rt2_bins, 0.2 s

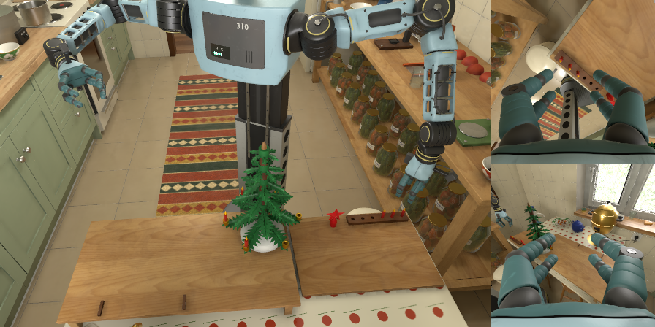R 418 -291 479, 42 89 -21, 91 -42 0, 50, tips 19 -33 131, 19 33 131, -19 33 131, -19 -33 131. L 101 586 178, -1 -2 -100, 95 -32 0, 56, tips 19 36 131, 19 -36 131, -19 -36 131, -19 36 131. Base. Camera 957 457 948, -66 -34 -67, -44 90 -2

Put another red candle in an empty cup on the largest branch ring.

0 128 128 128 128 128 128 141 128 128 128 128 128 128 128 128 128 128 128 128 116 143 119 130 127 135 127 128 128 128 128 128 128 128 128 128 128 128 128 128 128 128
